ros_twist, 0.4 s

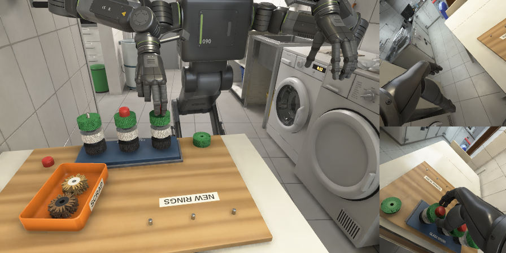R 446 -273 168, -1 -1 -100, 100 1 -1, 38, tips 15 20 125, 24 74 126, 6 73 125, -10 41 61, -22 40 55. L 481 183 259, 0 0 -100, -100 0 0, 96, tips 15 12 123, 21 -106 124, 4 -106 125, -13 -107 122, -28 -104 102. Base. Camera 1007 -305 421, -85 18 -49, 20 98 1

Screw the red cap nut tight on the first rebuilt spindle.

right_twist: {linear: {x: 0.002, y: 0.000, z: 0.000}, angular: {x: 0.01, y: -0.01, z: 1.43}}
right_gripper: {position: 0.039}
right_thumb: {thumb_x: 0.000, thumb_y: 0.000, thumb_z: 0.000}
right_index: {index_x: 0.000, index_y: 0.000, index_z: 0.000}
right_middle: {middle_x: 0.000, middle_y: 0.000, middle_z: 0.000}
right_ring: {ring_x: 0.000, ring_y: 0.001, ring_z: 0.009}
right_little: {little_x: 0.002, little_y: 0.001, little_z: 0.008}
left_twist: {linear: {x: 0.000, y: 0.000, z: 0.000}, angular: {x: 0.00, y: 0.00, z: 0.00}}
left_gripper: {position: 0.096}
left_thumb: {thumb_x: 0.000, thumb_y: 0.000, thumb_z: 0.000}
left_index: {index_x: 0.000, index_y: 0.000, index_z: 0.000}
left_middle: {middle_x: 0.000, middle_y: 0.000, middle_z: 0.000}
left_ring: {ring_x: 0.000, ring_y: 0.000, ring_z: 0.000}
left_little: {little_x: 0.000, little_y: 0.000, little_z: 0.000}
cmd_vel: {linear: {x: 0.000, y: 0.000}, angular: {z: 0.000}}
